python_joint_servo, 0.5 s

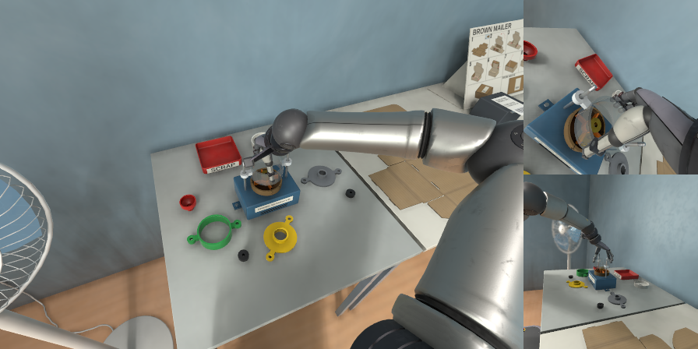R joints 133 59 43 113 -105 -51 58, 527 -205 134, 0 0 -100, 100 -1 0, 81, tips 13 -10 103, 18 87 105, 3 85 105, -10 82 102. Torso joints 629. Base. Head -22 48. Camera 124 -32 580, 62 -26 -74, -38 -92 0
arm.servo_j([2.330, 1.022, 0.753, 1.964, -1.833, -0.896, 1.017])
arm.gripper.move(0.081)
arm.move_thumb(0.013, -0.010, 0.103)
arm.move_index(0.018, 0.087, 0.105)
arm.move_middle(0.003, 0.085, 0.105)
arm.move_ring(-0.010, 0.082, 0.102)
torso.move(0.629)
base.move(0.000, 0.000, 0.000)
head.move(-0.390, 0.832)

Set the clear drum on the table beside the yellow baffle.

arm.servo_j([2.484, 1.096, 0.826, 1.948, -1.650, -1.064, 0.835])
arm.gripper.move(0.069)
arm.move_thumb(0.013, 0.013, 0.107)
arm.move_index(0.017, 0.076, 0.108)
arm.move_middle(0.003, 0.077, 0.106)
arm.move_ring(-0.010, 0.079, 0.103)
head.move(-0.388, 0.832)
